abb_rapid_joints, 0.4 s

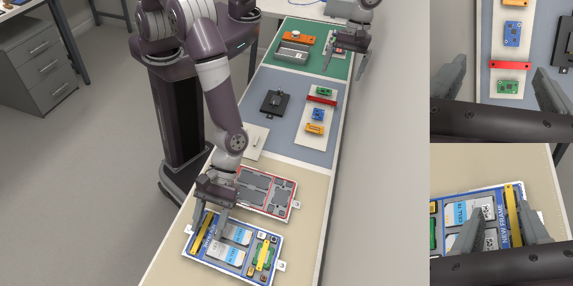R joints 14 29 63 56 92 -31 130, 518 -425 903, 28 -61 -74, -91 -42 -1, 49. L joints 13 32 2 112 26 35 73, 457 219 1012, 9 -24 -97, -95 -31 -2, 94. Torso joints 762. Camera 756 -625 1550, -49 46 -74, 69 73 0
T_ROB_R: MoveAbsJ [14.4,29.0,63.2,56.4,92.1,-31.3,130.1], vmax, fine, tool0;
T_ROB_R: g_MoveTo 48.9;
T_ROB_L: MoveAbsJ [12.6,31.8,2.0,111.7,26.2,34.9,73.4], vmax, fine, tool0;
T_ROB_L: g_MoveTo 94.0;
Set_torso [761.8];

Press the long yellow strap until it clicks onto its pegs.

T_ROB_R: MoveAbsJ [13.8,15.6,60.3,69.3,98.6,-32.0,123.0], vmax, fine, tool0;
T_ROB_R: g_MoveTo 94.0;
T_ROB_L: MoveAbsJ [12.6,31.8,2.0,111.8,26.2,34.9,73.3], vmax, fine, tool0;
